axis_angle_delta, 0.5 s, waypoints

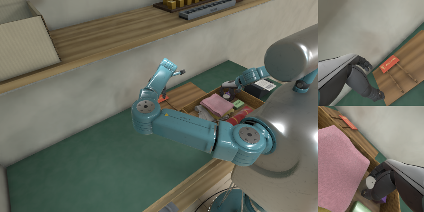R 470 -178 44, -1 0 -100, 100 4 -1, 33, tips 16 20 125, 21 69 126, 3 68 125. L 615 194 173, 0 0 -100, -100 -1 0, 77, tips 15 -1 125, 21 -93 126, 4 -93 125. Base. Camera -86 609 794, 65 -38 -66, -55 -84 -6

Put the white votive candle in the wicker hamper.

right position: 0.0 0.0 -0.7; gripper: 1.9; thumb: 0.0 0.3 0.0; index: 0.0 -0.3 -0.1; middle: 0.0 -0.1 -0.1
left position: 0.0 0.0 0.0; gripper: 7.7; thumb: 0.0 -0.1 0.0; index: 0.0 0.1 0.0; middle: 0.0 0.0 0.0
base: 0.0 0.0 0.0
